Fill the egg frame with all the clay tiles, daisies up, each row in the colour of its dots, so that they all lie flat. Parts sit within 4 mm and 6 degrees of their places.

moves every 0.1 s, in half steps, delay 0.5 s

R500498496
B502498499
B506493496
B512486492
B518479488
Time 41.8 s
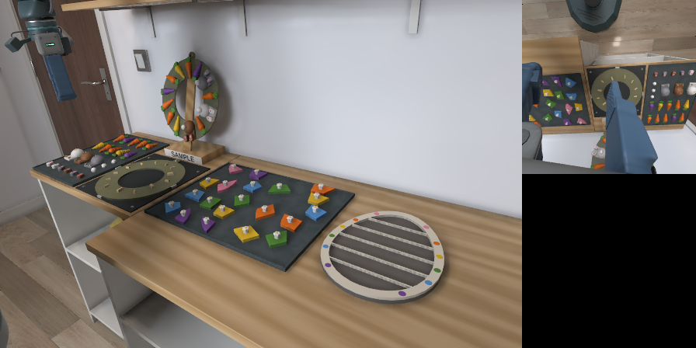C526 R375547473500600499444501583090e345439394

B524472484
R500496498 B529465481
B533459477
B537454474
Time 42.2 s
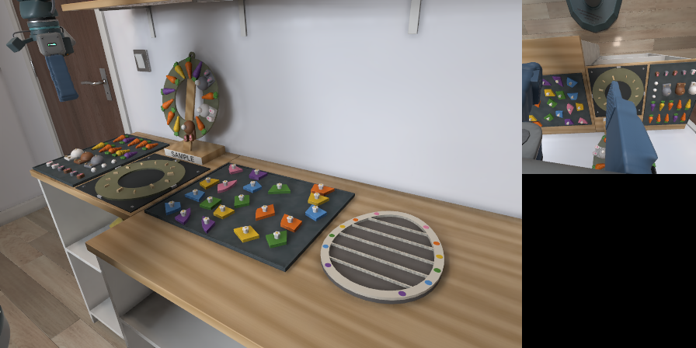C526 R378547473500600499445501583090e347439394

B541450472
B544446471
B546444469
B546443468
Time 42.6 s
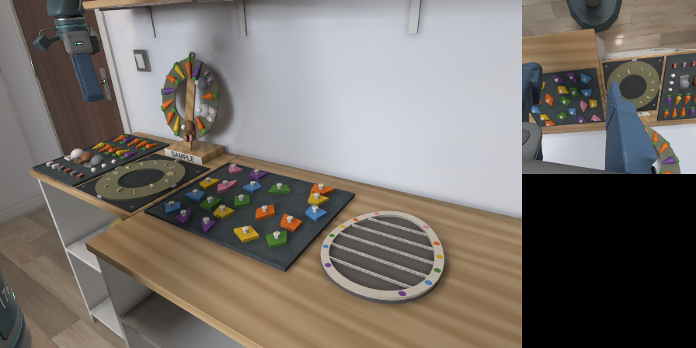C526 R399547465500600499449501586090e362439389

B547442468
B546443468
B545445469
B543447470
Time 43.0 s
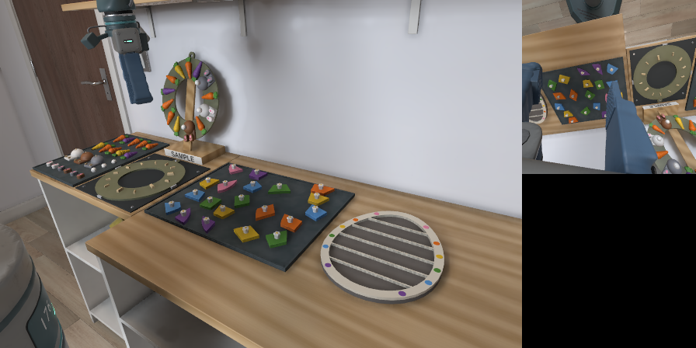C526 R433547451500600499456501590090e389439378

B540451473
B537455475
B532461478
B528466481
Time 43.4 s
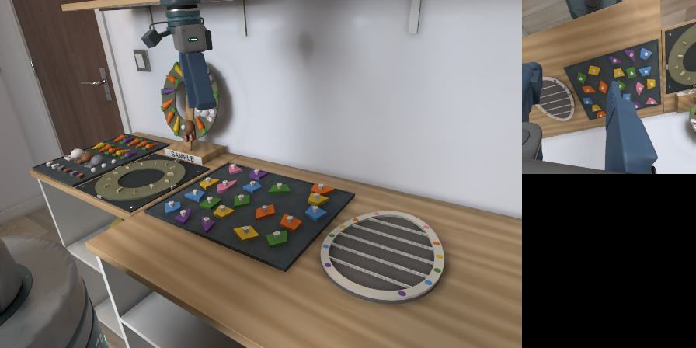C526 R470547431499600499464501593090e419439363

B522473485
B517480489
B510488493
B505495497
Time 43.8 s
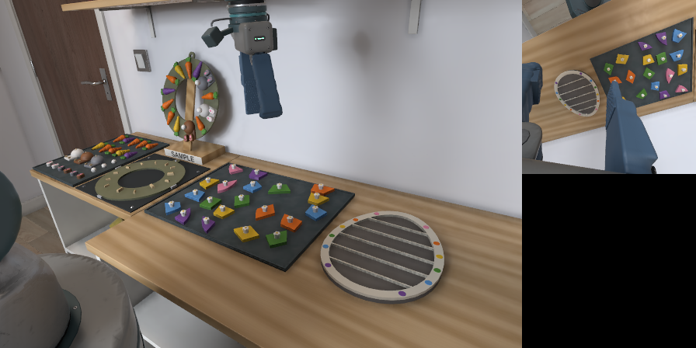C526 R499547412499600499472501596090e444439347

hold
hold
hold
hold
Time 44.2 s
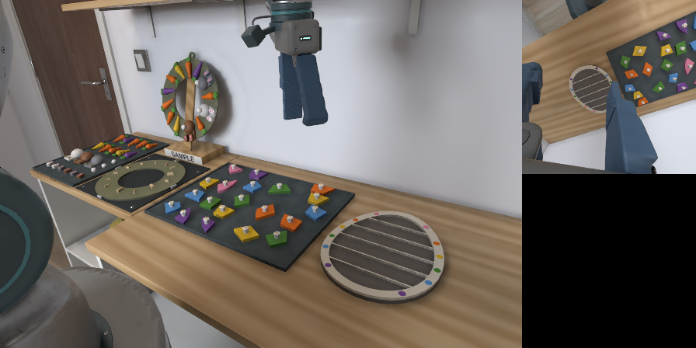C526 R514547401499600499476500597090e458439337

hold
hold
hold
R498502498
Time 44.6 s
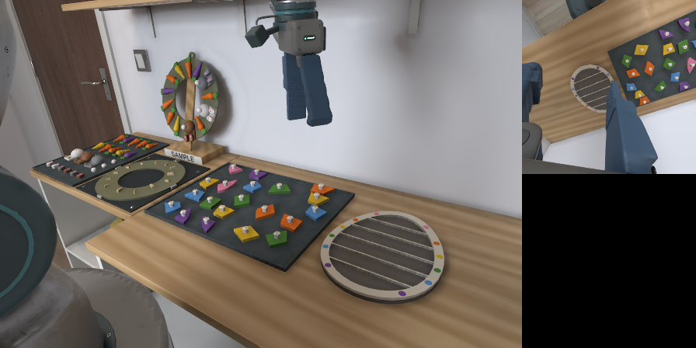C526 R514547401499600499476501597090e459439336

R498514498e502518502
R498530496e502536502
R498546496e502548502
R500552496e504548504
R500550498e504546504
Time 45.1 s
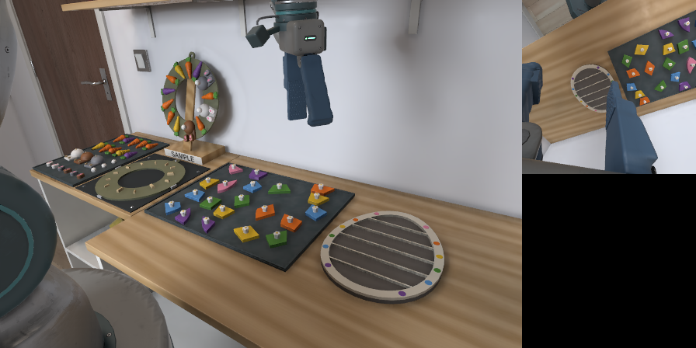C526 R515547401499600499476501597090e460439336

R498544498e502544504
R498538498e502544502
R498536496e500544500
R498526496e498542496
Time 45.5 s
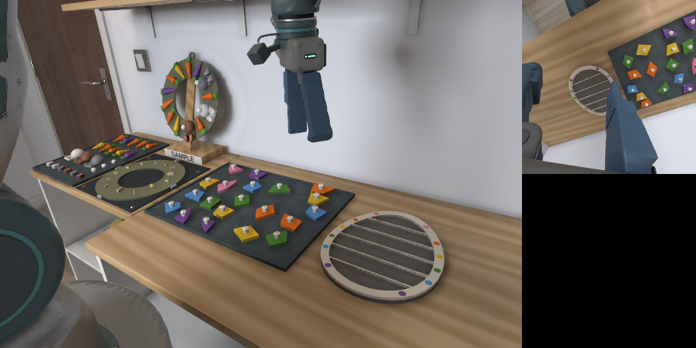C526 R515554401499600499476501597090e460445337

hold
hold
hold
R500500498
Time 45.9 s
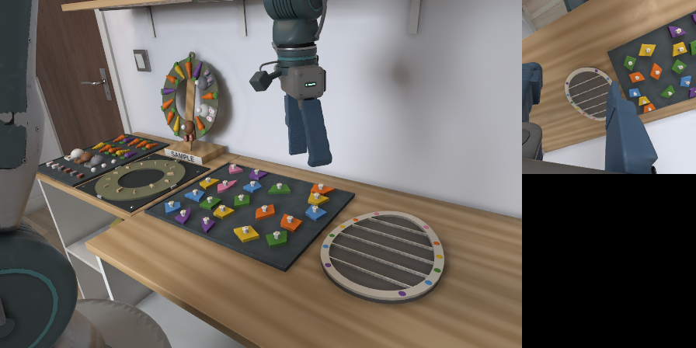C526 R515564401499600499476501597090e460454337

hold
R496500502500500500460
R489504525502504502460
R479510552504508504460
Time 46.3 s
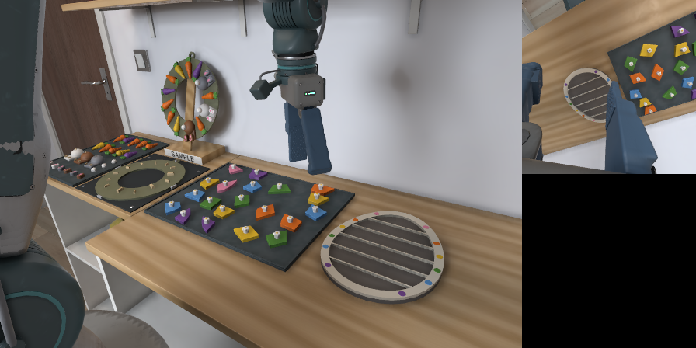C526 R514566401499600499476501597090e459459336

R467524586507512505460
R459534609509514505460
R454540619511516505467
R454542621513516505500
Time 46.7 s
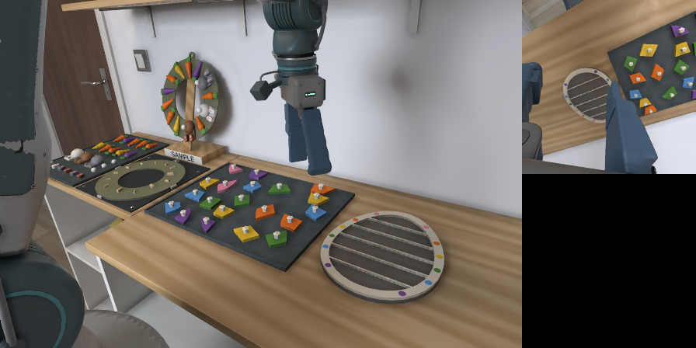C526 R514567402499600499476501597090e460459337

R452542620513516507500
R454544621513516507500
R454546621513516505500
R454546623515516505500
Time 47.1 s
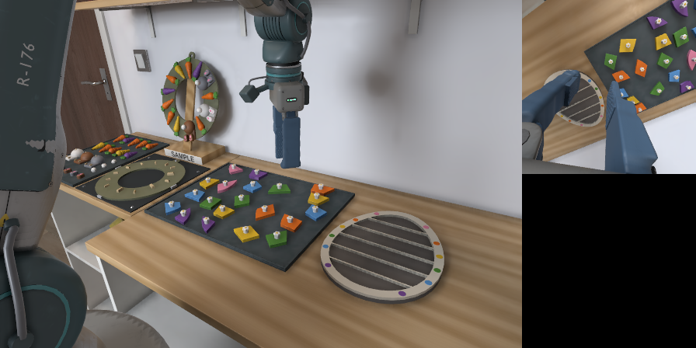C526 R507573420496600503485496599036e462463346

R454544621515516505500
R454544621514516503500
R454546621514516503500
R454546623514516503500
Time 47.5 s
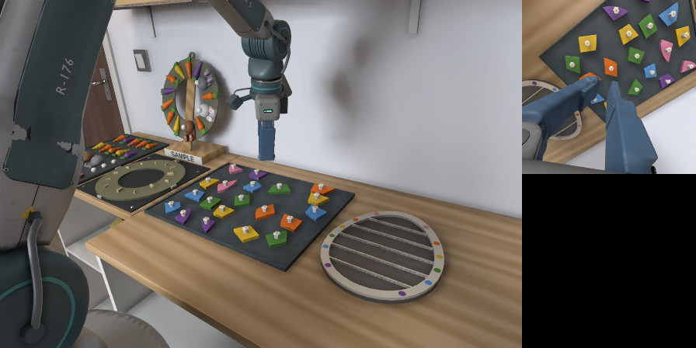C526 R498582445493599511496489599017e464471361

R456546623514516503500
R456546621514516503500
R456548621514518503500
R458550619514516503500
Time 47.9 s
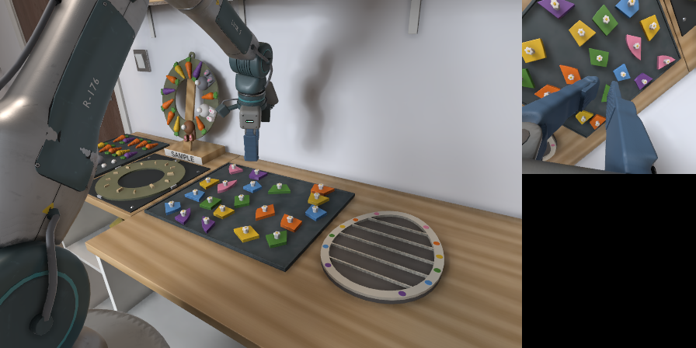C526 R488592470492598519508481598017e463482376

R461548607512514501500
R469540588510512501500
R478526561508508501500
R490516535508506499500
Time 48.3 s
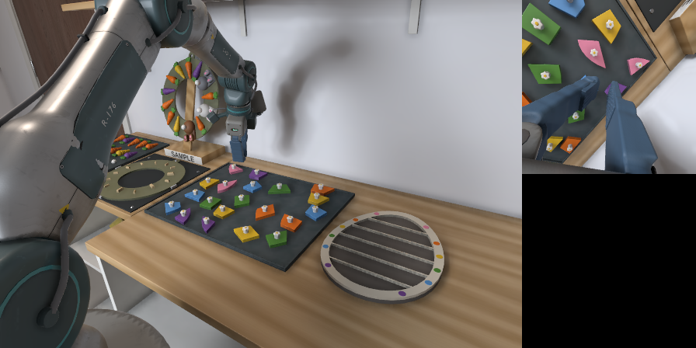C526 R479602495493596528519474595017e461498391

R495504515
R496500504
hold
hold
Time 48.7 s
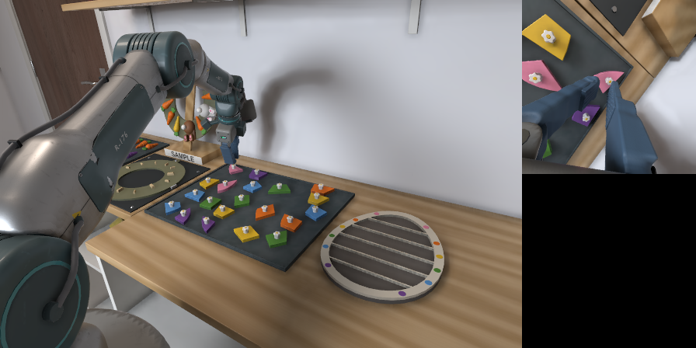C526 R472612516495594534529469591017e457519403

hold
hold
R500496496
hold
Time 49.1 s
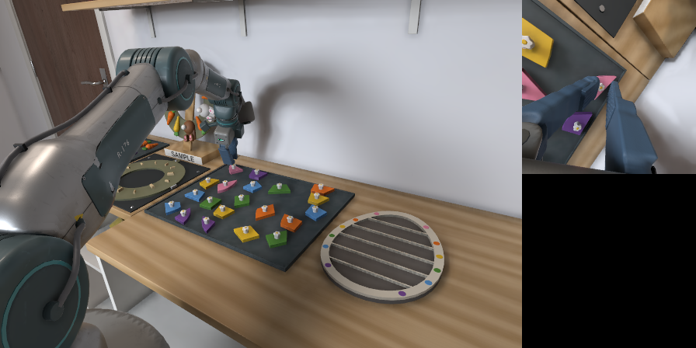C526 R470614519496593537530466589017e456525406

R499492494
R499492492
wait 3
R500518502
R501536506
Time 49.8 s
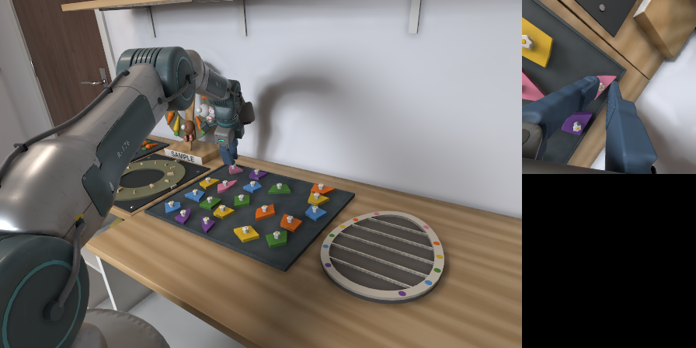C526 R471614519496593537530466589017e456525406

R500538504
R500518502
hold
R498498496500500500492
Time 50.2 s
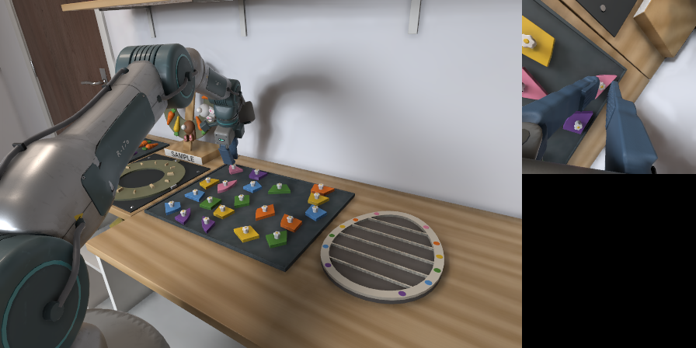C526 R471614519496593537530466589017e456524405

hold
hold
hold
R500494496
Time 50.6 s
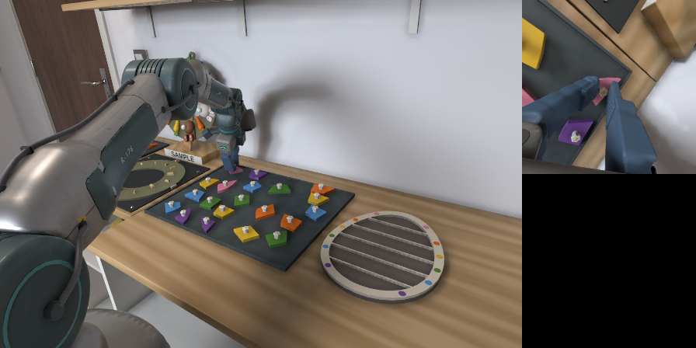C526 R471620520496593537530466589017e456530407

R500478496500500500496
R501460492500498500500
R513458472500484500500
R529468447500466502500
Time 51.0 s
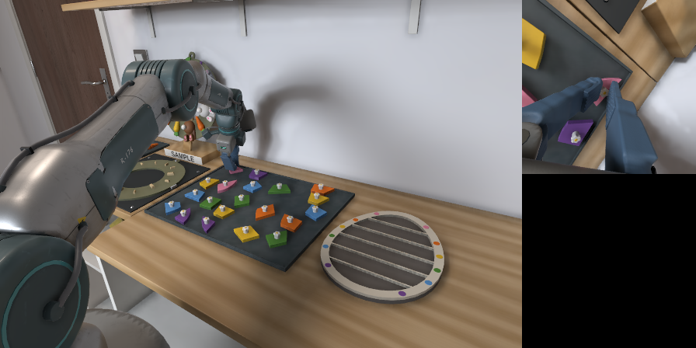C526 R471620520496593536530466589012e456530407

R552476416498444502500
R567478393498428502500
R574482384498418500500
R575486386496416500500
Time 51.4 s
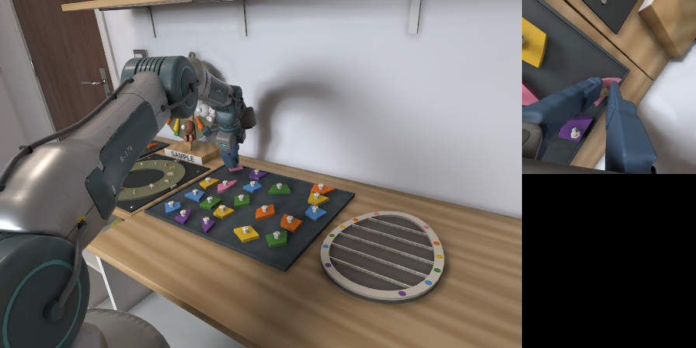C526 R471617520496593536530466589012e456528406

R575490392496416500500
R578492395496416500500
R580494399496416500500
R580496401494416499500
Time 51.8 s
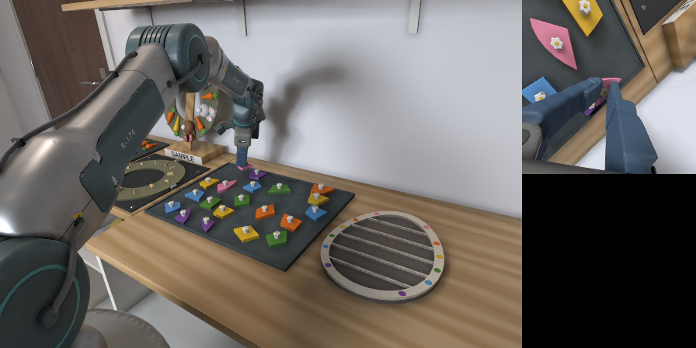C526 R481612505483593532497467594012e465515399

R583496405496416498500
R585496409496416498500
R589496410496416496500
R592498414496416496500
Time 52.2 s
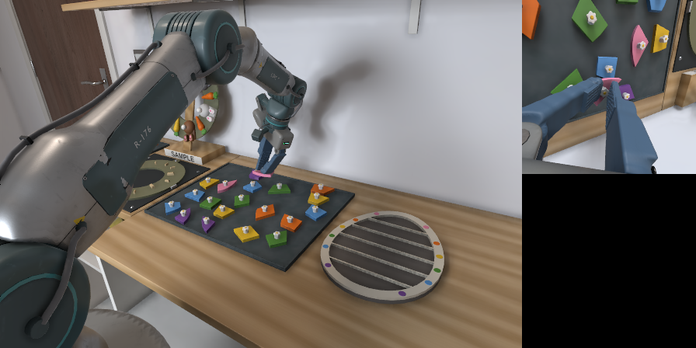C526 R497610484468593517446467577012e478513393

R594496416496416496500
R596498420496416496500
R598498421497416494500
R601498423497416494500
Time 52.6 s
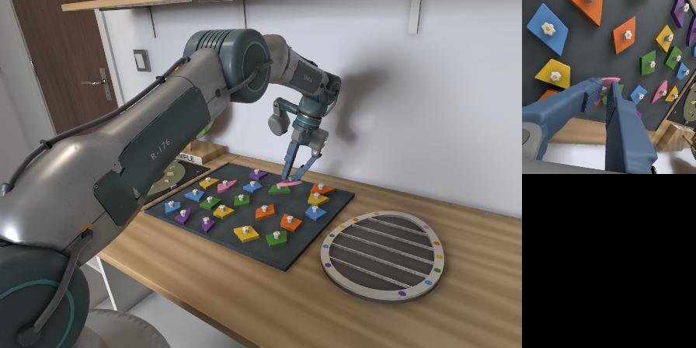C526 R514609466465593495412468534011e488521391

R603496425499416494500
R605500427499416494500
R609502428499416494500
R609506430499418494500
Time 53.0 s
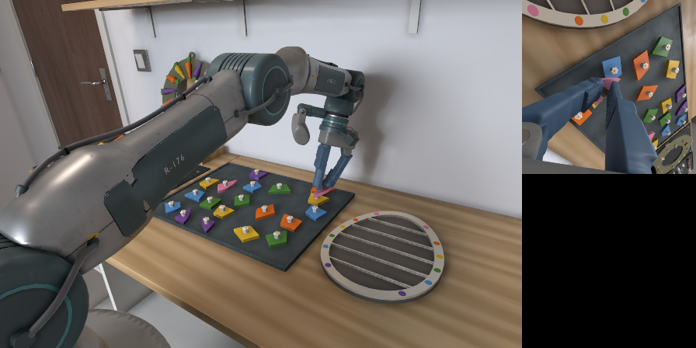C526 R534609450475594476407470480011e495529390

R598510438499426494500
R583510447500438496500
R559510464500456496500
R538508478502472496500
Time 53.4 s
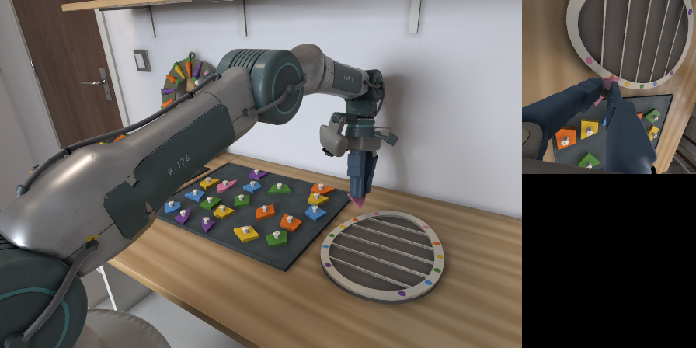C526 R555609435494594467433472431011e499526385

R517504490
R506498495500496498500
R500496496500498500500
hold
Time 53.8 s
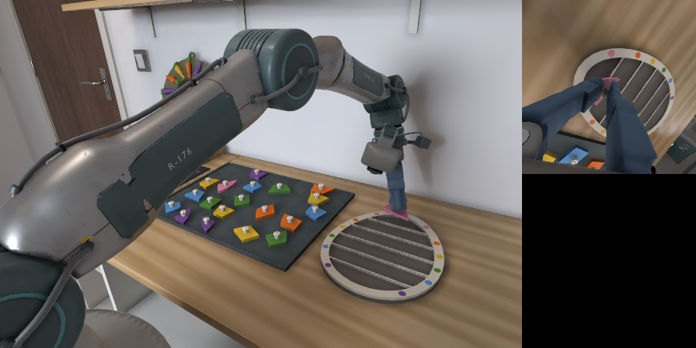C526 R575612423513594469476473407011e503519379

hold
hold
hold
hold
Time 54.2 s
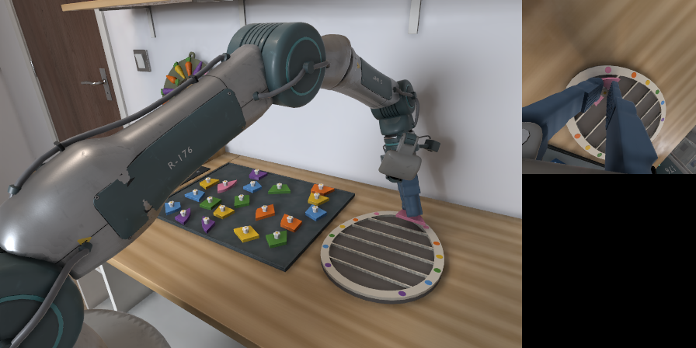C526 R580613421518594471487473404011e505518377

R498498500
R496498500
hold
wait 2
R498506496490500501500
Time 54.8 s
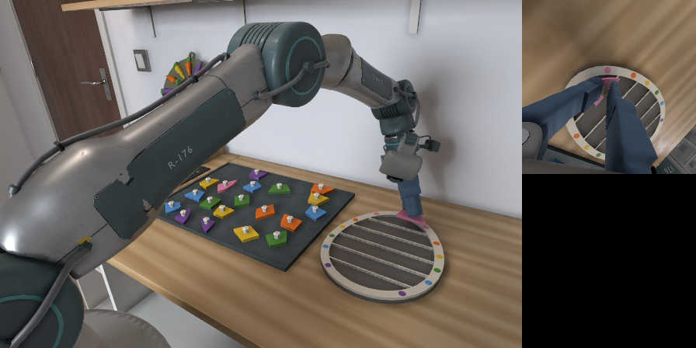C526 R580613421518594472488473404011e505518376

R496516496482498502500
R496522498484498502500
R498518496
R497510494
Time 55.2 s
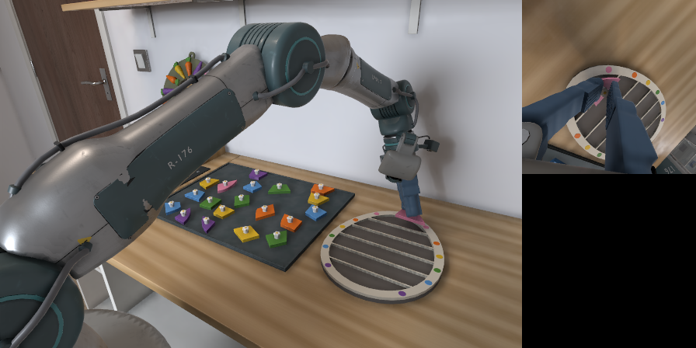C526 R580613421518594472488473404011e505518377

R497506494
R501500494
R505500489498500500500
R505500491493500507500
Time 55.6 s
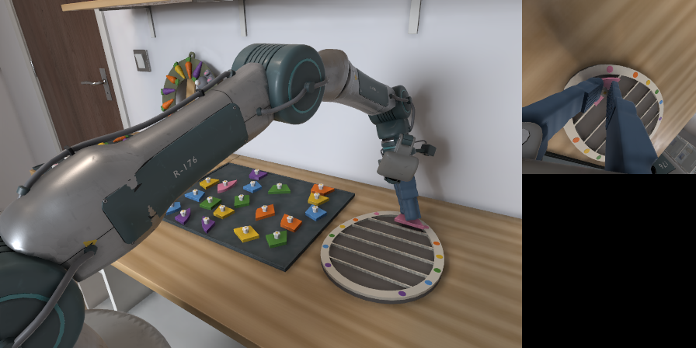C526 R580616421517592464489465407011e505526380

R504502496485500512500
R500504498483500512500
R498504496489500507500
R495502494496500502510
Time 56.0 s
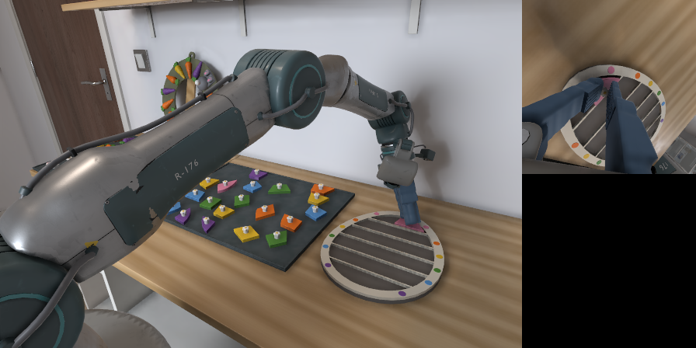C526 R580618421517591463489465407011e505527380

R495500492500500500505
hold
hold
R498502496
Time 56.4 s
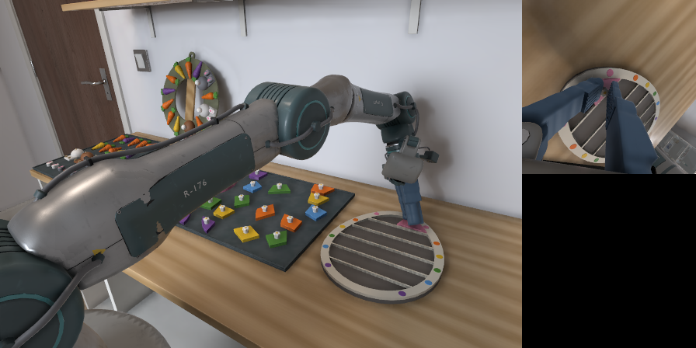C526 R581619420512589456492457410011e508542382

hold
hold
R497482494
R492464497500504500500
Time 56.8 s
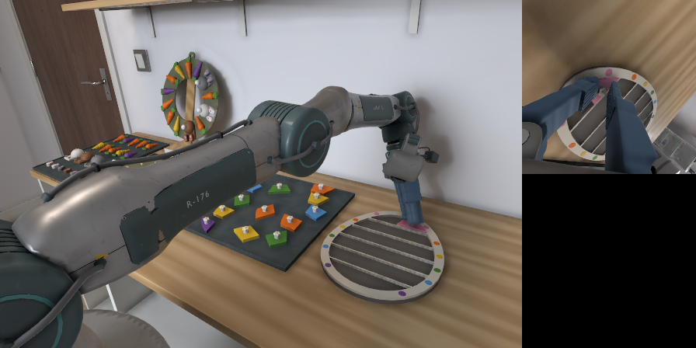C526 R581619420510588454492455411016e508547382

R468458505502514498500
R435468515502526498500
R397472531502542500500
R374480545504556500500
